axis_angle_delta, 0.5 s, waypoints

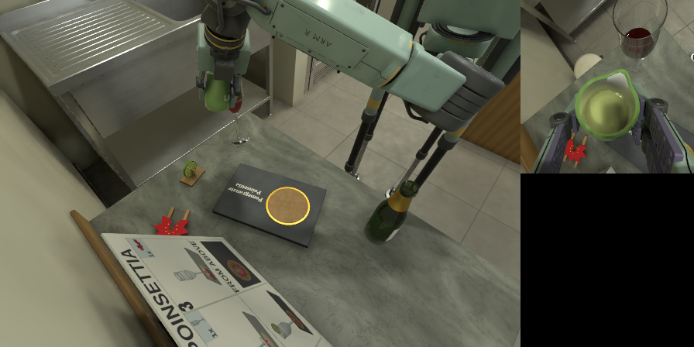R 663 -382 1092, -10 -37 -92, -64 73 -22, 46. Base. Camera 1008 -44 1434, -49 -35 -80, -53 85 -4

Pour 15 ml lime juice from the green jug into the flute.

position: -1.3 -3.2 1.4; rotation: 0.28 -0.26 -0.93 11.5; gripper: 3.7
base: 0.0 0.0 0.0
